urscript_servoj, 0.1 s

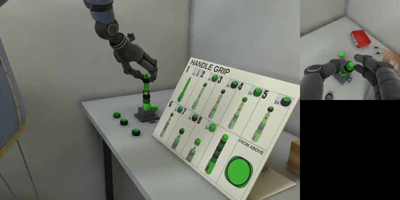R joints 123 4 -106 127 -52 -25 -117, 587 276 176, 51 47 -72, 81 -54 21, 21, tips 0 -22 176, 15 20 177, -15 24 178. Torso joints 547. Camera 521 -776 431, 7 94 -32, 100 -8 0
servoj([2.1527, 0.0638, -1.8492, 2.2198, -0.9153, -0.4314, -2.0507])
rq_move(219)
set_thumb([0.000, -0.022, 0.176])
set_index([0.015, 0.020, 0.177])
set_middle([-0.015, 0.024, 0.178])
set_torso([0.547])

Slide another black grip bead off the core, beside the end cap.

servoj([2.1882, 0.0844, -1.8107, 2.2116, -0.9303, -0.3689, -2.0515])
rq_move(243)
set_thumb([0.000, -0.020, 0.175])
set_middle([-0.015, 0.020, 0.177])
